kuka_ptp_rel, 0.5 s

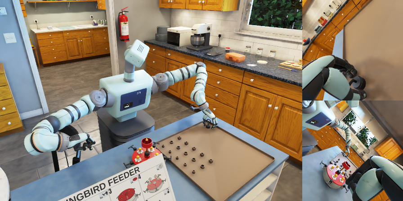R joints 58 83 -16 66 -86 134 57, 482 -407 200, -1 42 -91, -1 91 42, 0, tips 18 37 68, 14 40 105, 5 37 63. L joints 84 100 -81 134 73 -76 111, 473 342 18, 0 0 -100, -94 -35 0, 38, tips 13 -14 105, 20 -64 105, 6 -64 105. Torso joints 156. Base. Camera 1172 -576 752, -74 50 -45, 57 82 -1

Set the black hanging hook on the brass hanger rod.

L: GRIP(20.0)
L: SET_thumb({thumb_x 0.0, thumb_y -6.0, thumb_z 0.0})
L: SET_index({index_x 0.0, index_y 8.3, index_z 0.0})
L: SET_middle({middle_x 0.0, middle_y 9.8, middle_z 0.0})
